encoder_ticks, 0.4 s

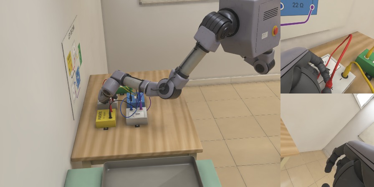R joints 1 13 131 0 -83 14, 470 -340 210, 21 -8 -97, 96 -16 22, 10, tips 16 28 109, 22 64 110, 5 43 74, -11 40 66, -27 37 60. L joints 22 25 71 55 -54 20, 617 366 61, 16 -68 -71, -93 -34 12, 0, tips 14 -35 108, 22 -54 110, 5 -44 64, -12 -42 57, -28 -39 52. Torso joints 599. Base. Camera -818 1460 918, 67 -61 -42, -69 -72 -6
2056,2201,3534,2046,1103,2212,10,16,28,109,22,64,110,5,43,74,-11,40,66,-27,37,60,2294,2329,2854,2678,1434,2275,0,14,-35,108,22,-54,110,5,-44,64,-12,-42,57,-28,-39,52,599,0,0,2048

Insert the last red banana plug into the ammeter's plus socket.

2056,2201,3534,2046,1103,2212,11,16,28,108,23,64,110,5,43,74,-11,40,66,-27,37,59,2293,2330,2862,2672,1428,2285,9,15,-30,108,23,-64,110,5,-44,74,-12,-40,66,-27,-38,60,599,0,0,2048
